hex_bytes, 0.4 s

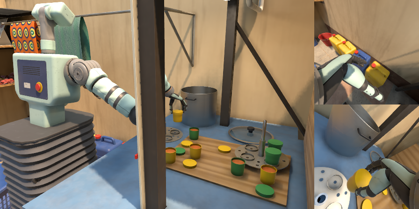R 103 388 1167, 0 100 0, 97 0 25, 52, tips 11 9 105, 19 73 105, 3 73 105. L -388 369 1471, 71 70 9, 45 -36 -82, 81, tips 13 10 103, 18 -89 104, 3 -90 105. Base. Camera 1298, -1 29 96, 100 2 0

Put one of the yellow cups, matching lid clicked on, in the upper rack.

BE76379027FD7F77478BA8008008008008008008008008007FF7FC7FF800800800000800800800800800800800800800800800800
